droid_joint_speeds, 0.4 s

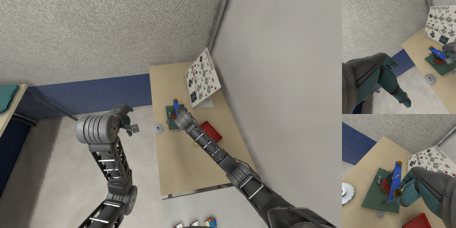R joints 17 15 -36 98 -7 -79 51, 543 -118 136, 0 0 -100, 97 -24 0, 11, tips 15 27 124, 15 63 125, 7 44 72, -10 40 64. L joints 17 -7 -16 134 -13 -116 7, 451 140 380, 0 0 -100, -100 0 0, 96, tips 15 12 123, 21 -106 124, 4 -106 125, -13 -107 122. Torso joints 554. Base. Head -9 63. Camera 223 -9 848, 45 -7 -89, -15 -99 0

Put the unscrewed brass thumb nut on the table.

[0.00, 0.00, 0.00, 0.01, 0.00, -0.01, 0.00, 1.00, 0.003, 0.003, -0.001, 0.002, -0.004, -0.002, 0.000, 0.000, -0.006, 0.000, 0.000, -0.006, 0.00, 0.00, 0.00, 0.00, 0.00, 0.00, 0.00, 0.00, 0.000, 0.000, 0.000, 0.000, 0.000, 0.000, 0.000, 0.000, 0.000, 0.000, 0.000, 0.000, 0.000, 0.000, 0.000, 0.000, 0.00, 0.00]
